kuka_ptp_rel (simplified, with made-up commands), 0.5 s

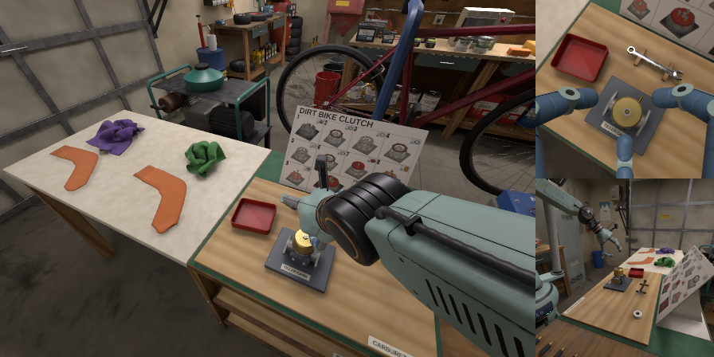R joints -52 -5 120 -31 22 149, 328 371 230, 45 43 -78, 32 -90 -31, 58, tips 0 -37 138, 32 19 138, -32 19 138. Torso joints 205. Base. Camera 41 261 615, 57 45 -69, 62 -78 0

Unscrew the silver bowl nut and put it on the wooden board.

PTP_REL {A1 1.68, A2 8.96, A3 -11.53, A4 15.33, A5 17.10, A6 -14.63}
GRIP(32.0)
SET_thumb({thumb_x 0.0, thumb_y 12.2, thumb_z -5.6})
SET_index({index_x -11.6, index_y -6.6, index_z -5.6})
SET_middle({middle_x 11.6, middle_y -6.6, middle_z -5.6})
